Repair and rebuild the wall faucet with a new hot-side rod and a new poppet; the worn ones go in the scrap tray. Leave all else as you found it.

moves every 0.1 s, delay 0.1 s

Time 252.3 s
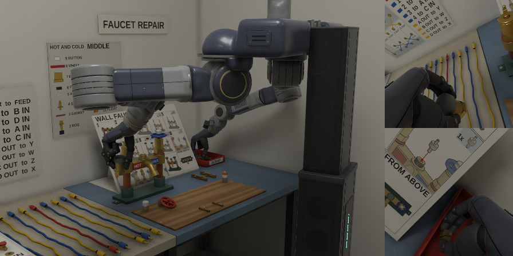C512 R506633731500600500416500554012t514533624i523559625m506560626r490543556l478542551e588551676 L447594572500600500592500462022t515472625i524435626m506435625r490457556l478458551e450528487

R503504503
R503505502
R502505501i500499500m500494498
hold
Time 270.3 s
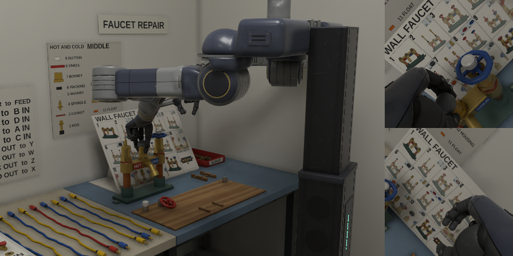C512 R495572679500600500412500547030t515524624i524569625m507569625r490540566l478539560e597520677 L456598637499600499544500410022t515471624i524434625m506434625r490457556l478458551e447530537

L501499498501535499500
L501499498501534500500
L501499498501532500500e502520501
L501499498501521499500
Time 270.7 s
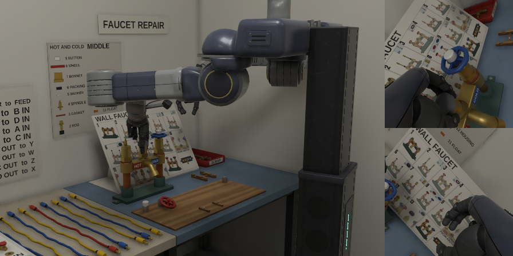C512 R495572679500600500412500547030t515524624i524569625m507569625r490540566l478539560e597520677 L456598636499600500494500400022t514471624i524434625m506434625r490457556l478458551e447536533

hold
hold
hold
L501500499499499500500t501493498i499505499m500504499
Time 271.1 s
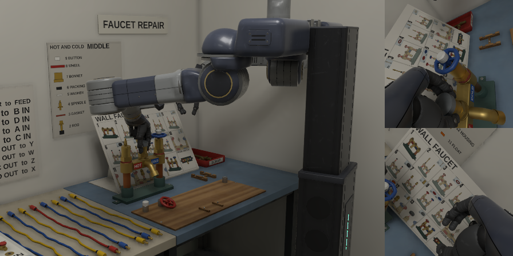C512 R495572679500600500412500547030t515524624i524569625m507569625r490540566l478539560e597520677 L456598636500600501481501402022t514471624i524434625m506434625r490457556l478458551e447538533

L501500499499496500500t500499500i500501500m500501500
L501499498500485500500t500501500i500498500m500499500
L501500498500473500500t500502500i500497500m500497500
L501500498500467500500t501503500i500496500m500496500
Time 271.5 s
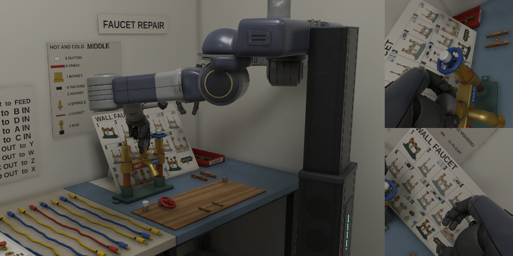C512 R495572679500600500412500547030t515524624i524569625m507569625r490540566l478539560e597520677 L456598636500600500497500400025t513473625i524433625m506432625r490457556l478458551e447536534

L501499499500465500500t501504500i500496500m500497500
L500499499500464500500t500503500i500498500m500498500
L500499500501463500500t500503500m500500499r500500503l500501501
L500499500501457500500t501501500m500501500r500501504l500502505e511500530
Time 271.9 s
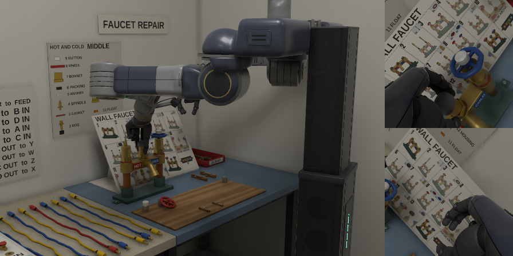C512 R495572679500600500412500547030t515524624i524569625m507569625r490540566l478539560e597520677 L456598636500600499547499412033t514477625i524429625m506429625r490457556l478458551e448529537

L501499499500450500500m501500500r500504505l500501504
L500499499500446500500r500502505l500500504e523502547
L501499499500444500500r500500504l501501504
L501498499499444500500r500499503l501501504
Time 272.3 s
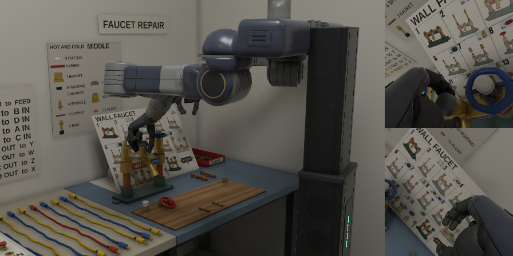C512 R495572679500600500412500547030t515524624i524569625m507569625r490540566l478539560e597520677 L456598637500600501597500478033t515478625i524429625m507429625r490459563l478460557e457531557

L501500499499446500500m499500500r500500502e537510544
L502501498499464500500r500500502
L502500497499486500500r500501501l500500501
hold
